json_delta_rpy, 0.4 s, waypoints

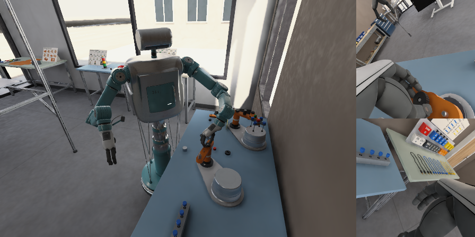R 450 -395 253, 0 0 -100, 98 -20 0, 59, tips 15 10 124, 21 84 125, 4 84 126. L 509 126 173, 0 1 -100, -2 100 1, 29, tips 20 -24 124, 22 -69 125, 4 -66 125. Base. Camera 1155 -378 852, -77 37 -53, 45 89 -3

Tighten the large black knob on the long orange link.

{"right": {"position": {"x": 0.1, "y": -0.1, "z": -0.1}, "grip": 0.62, "thumb": {"thumb_x": 0.1, "thumb_y": -0.6, "thumb_z": 0.0}, "index": {"index_x": 0.0, "index_y": -0.3, "index_z": 0.0}, "middle": {"middle_x": 0.0, "middle_y": 0.2, "middle_z": 0.0}}, "left": {"position": {"x": 0.0, "y": -1.1, "z": 0.0}, "rotation": {"roll": -0.7, "pitch": 0.1, "yaw": 14.9}, "grip": 0.36, "thumb": {"thumb_x": -4.0, "thumb_y": 2.8, "thumb_z": 0.9}, "index": {"index_x": -1.0, "index_y": -2.0, "index_z": 0.0}, "middle": {"middle_x": 1.0, "middle_y": -5.0, "middle_z": 0.4}}, "base": {"forward": 0.2, "left": 0.0, "turn_left": 0.0}}
